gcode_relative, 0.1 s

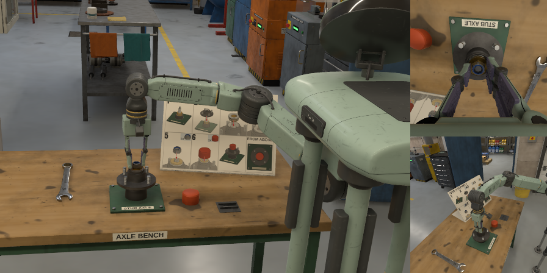R 611 498 137, 0 0 -100, -4 100 0, 29. Base. Camera -1010 632 864, 91 -20 -37, -19 -98 5

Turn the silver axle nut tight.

G91 G1 X0.0 Y0.0 Z0.0 A0.0 B0.0 C0.0 S0.1
